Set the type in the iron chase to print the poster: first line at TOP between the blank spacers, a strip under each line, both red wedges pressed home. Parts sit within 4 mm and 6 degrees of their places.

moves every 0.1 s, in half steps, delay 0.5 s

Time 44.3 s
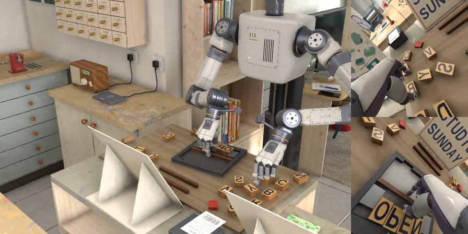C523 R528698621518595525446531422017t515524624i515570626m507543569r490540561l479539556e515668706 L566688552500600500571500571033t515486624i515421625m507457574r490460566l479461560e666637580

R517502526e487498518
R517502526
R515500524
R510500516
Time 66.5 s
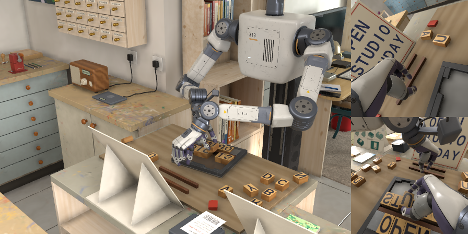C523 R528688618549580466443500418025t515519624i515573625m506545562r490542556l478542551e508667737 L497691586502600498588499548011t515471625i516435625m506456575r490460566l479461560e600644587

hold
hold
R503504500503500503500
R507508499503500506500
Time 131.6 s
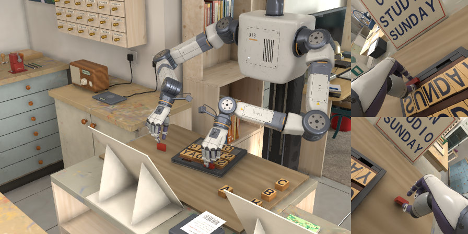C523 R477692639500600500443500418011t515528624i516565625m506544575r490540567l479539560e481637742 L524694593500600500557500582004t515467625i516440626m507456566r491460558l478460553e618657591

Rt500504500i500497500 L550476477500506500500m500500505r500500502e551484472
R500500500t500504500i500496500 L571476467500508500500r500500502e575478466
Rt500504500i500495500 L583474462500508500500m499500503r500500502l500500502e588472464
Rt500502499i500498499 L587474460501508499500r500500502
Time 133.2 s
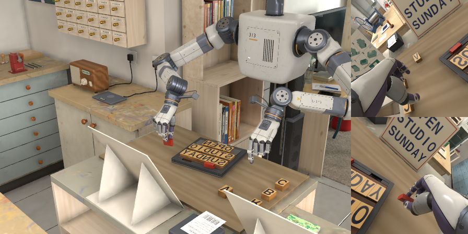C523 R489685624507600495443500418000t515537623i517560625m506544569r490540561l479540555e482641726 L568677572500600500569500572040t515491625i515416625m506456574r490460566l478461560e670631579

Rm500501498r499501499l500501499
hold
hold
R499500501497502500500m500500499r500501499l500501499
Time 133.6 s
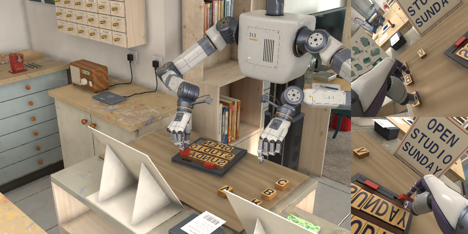C523 R502687608514599491445500417000t515537623i517560625m506544566r491541558l479540553e487646713 L573675569500600500571500571040t515491625i515416625m506456574r490460566l478461560e674627579

R500504503496504501500
R501508507494506503500
R503510506496506504500
R501510504496504504500
R501512501
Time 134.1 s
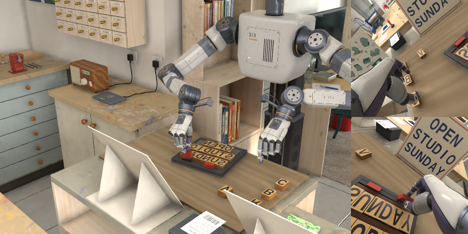C523 R502688607514599490445500417001t515537623i517560625m506545563r490542557l478541552e487646713 L573675570500600500571500571040t515491625i515416625m506456574r490460566l478461560e673627579

R501512501
R499508501
R496504504
R493502504
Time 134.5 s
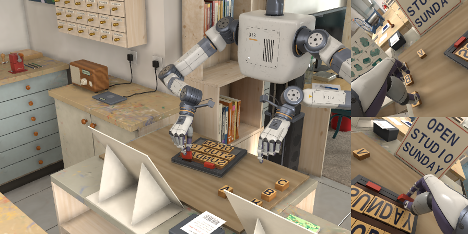C523 R502690608511598487442496419001t515537623i517560625m507545563r490542556l478542551e488648715 L572675570500600500571500571040t515491625i515416625m506456574r490460566l478461560e673627579

R496500501501500504500
R503502497511500517500
R510506493519500531500
R511506492518502530500
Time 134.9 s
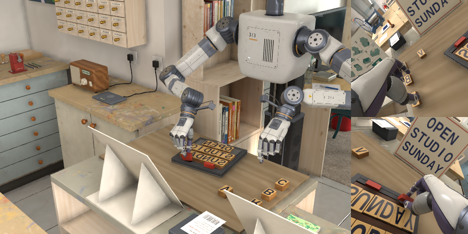C523 R502692608511598486442495419001t515537623i517560625m507545563r490542556l478542551e489649716 L572675570500600500571500571040t515491625i515416625m506456574r490460566l478461560e673627579

R507504496512502519500
R501504499
R500508500499500499500
R499512501496500493500e496500510
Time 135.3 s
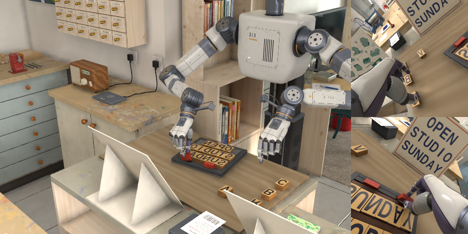C523 R502692608504599490442494419001t516537623i517560625m507545563r490542556l478542551e490649712 L572675570500600500571500571040t515491625i515416625m506456574r490460566l478461560e673627579

R499512501496500493500
hold
hold
hold
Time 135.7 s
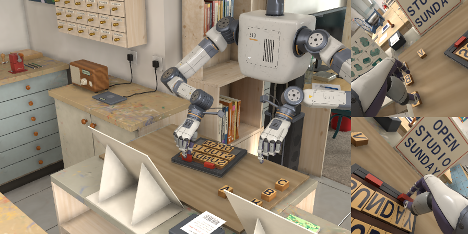C523 R503693608492600498442494419001t516537624i517560625m507545563r490542556l478542551e491650708 L573675570500600500571500571040t515491625i515416625m506456574r490460566l478461560e673627579

Rt502513496i501488496r500501500
R500498500t501505499i501495499
R499498499t500499500i500501500r500499500
R497496497t500498500i500502500r500499500
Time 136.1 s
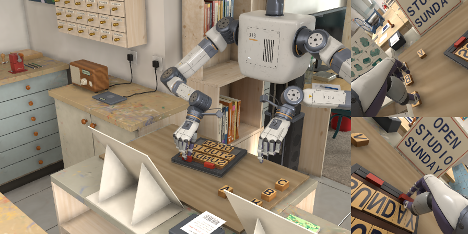C523 R503695608496600495442494419001t516536624i517559625m507545563r490542556l478542551e491650709 L573675570500600500571500571040t515491625i515416625m506456574r490460566l478461560e673627579

hold
R499494499
R500484500i500499500
R501474501i500498500
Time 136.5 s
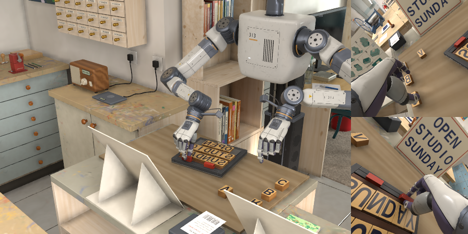C523 R503695608496600495442494419002t516536624i517560625m507545563r490543556l478542551e491649709 L573675570500600500571500571040t515491625i515416625m506456574r490460566l478461560e673627579

R503476503503498497500
R504486504507498493500t500498500i500501500m500499504r500500503l500499503
R508494509517498486500t499497500i499502500r500499504
R511498511524498482500t499497500i499502500m500499508r500497505l501498506
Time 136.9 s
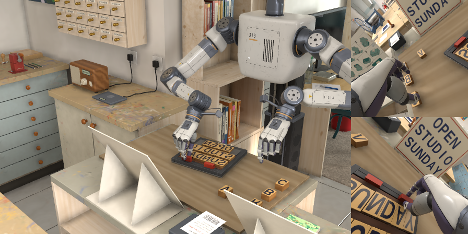C523 R503694608496600495442494419005t516534624i516562625m507545563r490542556l478542551e490649709 L573675570500600500571500571040t515491625i515416625m506456574r490460566l478461560e673627579

R508498509520500486500t499498500i499502500r500499506l500499504
R506500506l500500503
Rm500500502r500501503l500500502
Rm500500502r500500502
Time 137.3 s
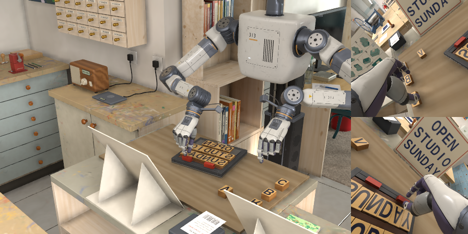C523 R503690608499600499443498418005t516533624i516561625m507544565r490542558l478541552e489647708 L573675570500600500571500571040t515491625i515416625m506456574r490460566l478461560e673627579

Rm500500502
Rm500500502l501500501
hold
R499502499
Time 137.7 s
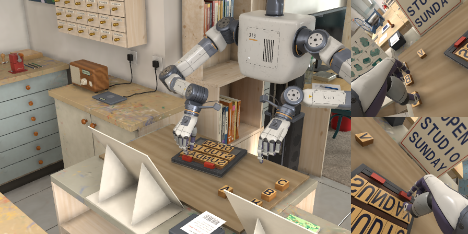C523 R505689610507599509443512419008t515531624i515564625m507543571r490540564l478540557e489646705 L573675570500600500571500571040t515491625i515416625m506456574r490460566l478461560e673627579

R499506499l500500501
R500510500t500499500
R500512500
R500516500
R501522499t500500501
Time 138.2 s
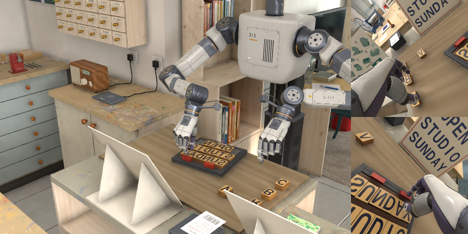C523 R505690610507599509443512419008t515531624i515564625m507543574r490540566l479540559e489646705 L573675570500600500571500571040t515491625i515416625m506456574r490460566l478461560e673627579

R501526501
R503526503i499503501
R504526504i499504502
Ri499505503
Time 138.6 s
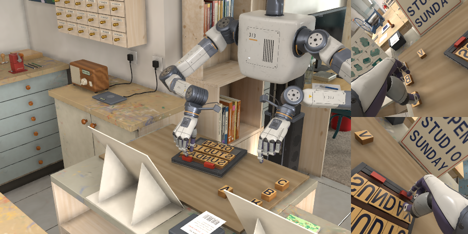C523 R505691610507599509443511419008t515530624i515563625m507543574r490540566l479539560e489647705 L573675570500600500571500571040t515491625i515416625m506456574r490460566l478461560e673627579

R504518504i499506503
R506506506i499508503
R504498504e494492497
R501494501i499507502
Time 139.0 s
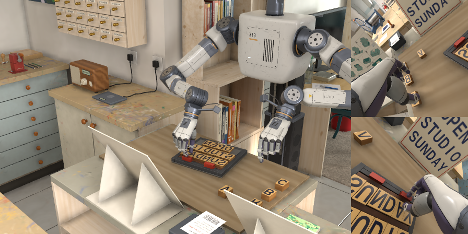C523 R504692610506600507443509418007t515530625i516560624m507543574r490540566l479539560e490647706 L573675570500600500571500571040t515491625i515416625m506456574r490460566l478461560e673627579

R500492500i499506501
hold
Ri500498499
Ri500496499
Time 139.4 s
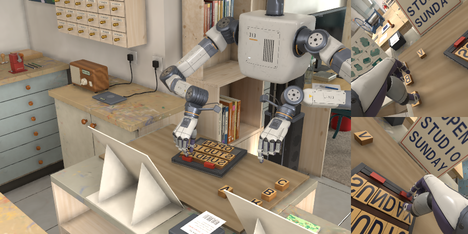C523 R505691610506599508443511419008t515530625i515563626m507543574r490540566l479539560e489647706 L573675570500600500571500571040t515491625i515416625m506456574r490460566l478461560e673627579

hold
Ri500498499
R497500494494500503500
R493500487489500508500
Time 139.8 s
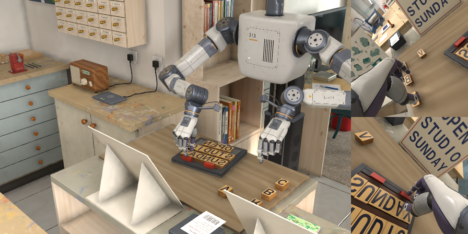C523 R505690610507599509443511419010t515530625i515568627m507543574r490540566l479539560e489646705 L573675570500600500571500571040t515491625i515416625m506456574r490460566l478461560e673627579

R492502486487500510500
R490504487486500508500
R494514491
R497524497
R500522500499500501500
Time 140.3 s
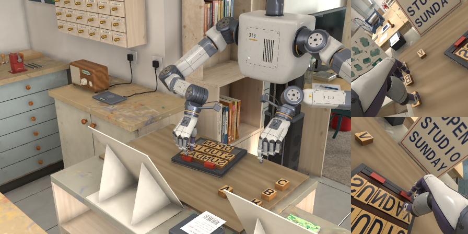C523 R504690609505600507443509418008t515530625i515564625m507543574r490540566l479539560e489646706 L573675570500600500571500571040t515491625i515416625m506456574r490460566l478461560e673627579

R500512500t500506499i500495500
R500506500
R501504501t500506500i500495500
Rt501500500i501495500
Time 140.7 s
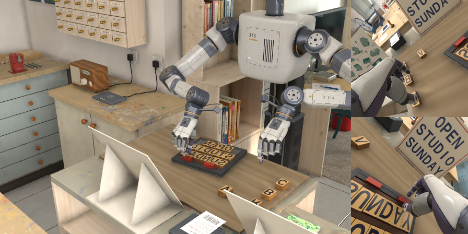C523 R503692607501600500443500418008t515530625i515564625m507543574r490540566l479539560e490648707 L573675570500600500571500571040t515491625i515416625m506456574r490460566l478461560e673627579

Rt500501499i500498499
Rt501507497i501492497m500500499r500500499l500500499
Rt501515495i502487495m500500497r500500497l500500497
Rt502518494i503484494l501500497
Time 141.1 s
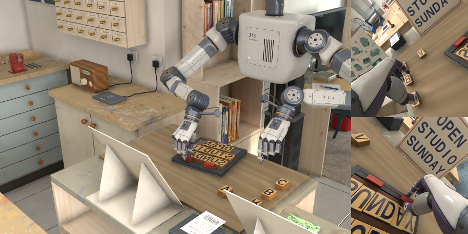C523 R503694607500600499443499418003t515533624i516560626m507543574r490540566l479539560e490649707 L573675570500600500571500571040t515491625i515416625m506456574r490460566l478461560e673627579

Rm500500497r500500497
R500498500m500500497r500500497l501501498
R500496500m500500497l500500498
Rm500500497r500500497l500500498
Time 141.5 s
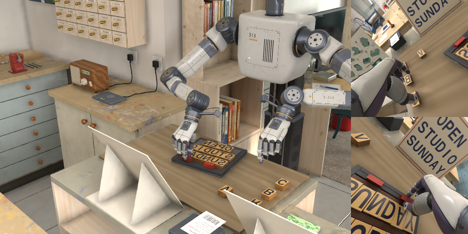C523 R503695607500600499443499418002t515533624i516558625m507543573r490540565l479539559e490649708 L572675570500600500571500571040t515491625i515416625m506456574r490460566l478461560e673627579

Rm500500497r500500497l500500498
hold
Rm500500497r500501498l500501498
hold
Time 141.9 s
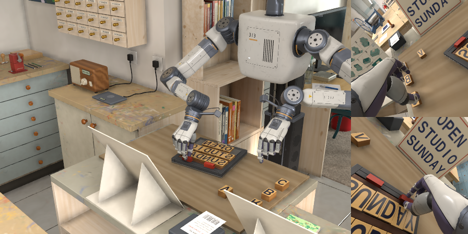C523 R503695607500600499443499418001t515535624i516558625m507543569r490540561l479540556e490649708 L572675570500600500571500571040t515491625i515416625m506456574r490460566l478461560e673627579

Rt501508497i501492497m500500499
R500498500t500501500i500501500m500500502r500499501l500499501
R500500500t500498500i500502500m500500502
R499500499t500497500i500504500
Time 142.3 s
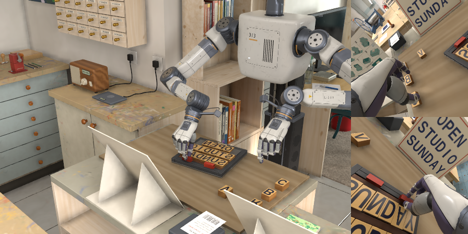C523 R503694607500600499443499418001t515535624i516558625m507544565r491540558l479541553e490649708 L572675570500600500571500571040t515491625i515416625m506456574r490460566l478461560e673627579

R499496499
R499488499
R499478504t500489500i499511500m500500502r500500502l500500502
R496470513t500479500i499522500m500499504r500500503l500500503
R487470532500502500500m500498504l500500503
R472474560500506500500t500488500m499500505r500500502l500500503e474482553
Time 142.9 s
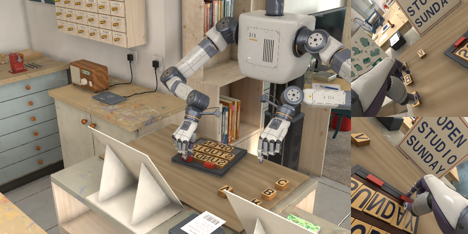C523 R503694607500600499443499418006t515531624i516561625m507544566r491540559l478540553e490649707 L573675570500600500571500571040t515491625i515416625m506456574r490460566l478461560e673627579

R461478583500508500500m499501504r500500502e469478577
R456478596501508499500e472474592
R455478600501508499500r500500502l501500501e476472599
R455478603500510500500l501500501e480464603
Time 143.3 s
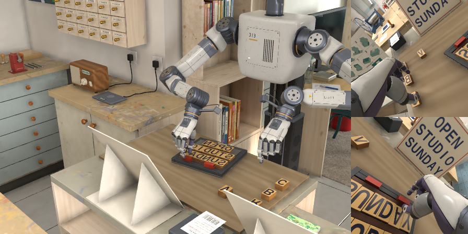C523 R502690609500600499443499418028t515517624i515577626m507543569r491539561l478540556e488647710 L573675570500600500571500571040t515491625i515416625m506456574r490460566l478461560e673627579

R455476603500510500500r500500502
R453476601501508499500l500499501
R453476601501508499500r499501501
R453478601501508501500r499501501
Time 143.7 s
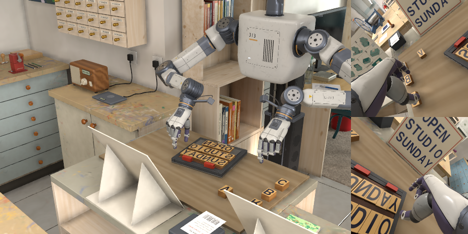C523 R495685625500600499439499421039t515509624i515584625m506543574r491539563l478540558e483642727 L572675570500600500571500571040t515491625i515416625m506456574r490460566l478461560e673627579

R459478593501508501500
R466482577501508499500
R477488551
R487494527
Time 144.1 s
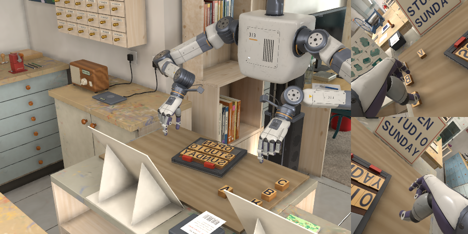C523 R485680646500600499434499425039t515509624i515584625m506543574r491539565l479539559e481633749 L573675570500600500571500571040t515491625i515416625m506456574r490460566l478461560e674627579

R496498507500500500500
R499500501
hold
hold
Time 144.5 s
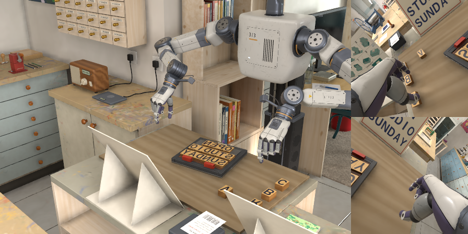C523 R478676663500600499430500429039t515509624i515584625m506543574r490540566l479539559e483622765 L573675570500600500571500571040t515491625i515416625m506456574r490460566l478461560e674627579

hold
hold
hold
hold
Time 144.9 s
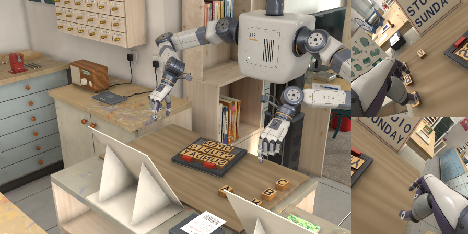C523 R477675665500600499429500429039t515509624i515584625m506543574r490540566l479539559e483620766 L573675570500600500571500571040t515491625i515416625m506456574r490460566l478461560e673627579

hold
hold
hold
hold
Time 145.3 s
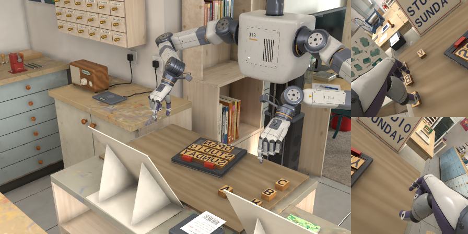C523 R477675665500600499429500429039t515509624i515584625m506543574r490540566l479539559e483620766 L573675570500600500571500571040t515491625i515416625m506456574r490460566l478461560e673627579

hold
hold
hold
hold
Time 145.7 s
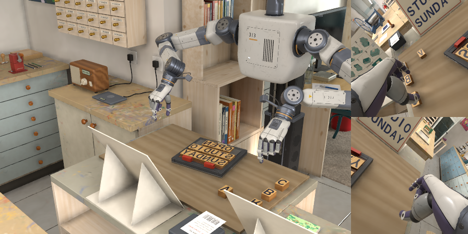C523 R477675665500600499429500429039t515509624i515584625m506543574r490540566l479539559e483620766 L572675570500600500571500571040t515491625i515416625m506456574r490460566l478461560e673627579

done
